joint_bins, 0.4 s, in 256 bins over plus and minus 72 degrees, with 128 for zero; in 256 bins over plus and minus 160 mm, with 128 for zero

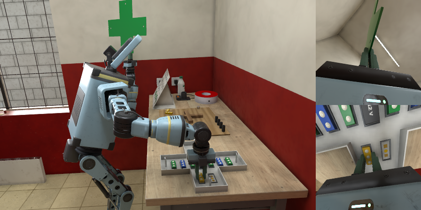R joints 112 106 -98 84 -89 82 -89, 257 -728 21, 0 -1 -100, 91 -41 0, 19. L joints 53 -11 25 137 -58 24 132, 345 342 478, 7 3 100, -87 -49 8, 4. Torso joints 441. Base. Camera -250 -1416 635, 40 86 -32, 90 -43 -5

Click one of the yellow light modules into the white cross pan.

128 128 128 127 128 128 128 78 128 128 128 128 128 128 128 1 128 128 128 128
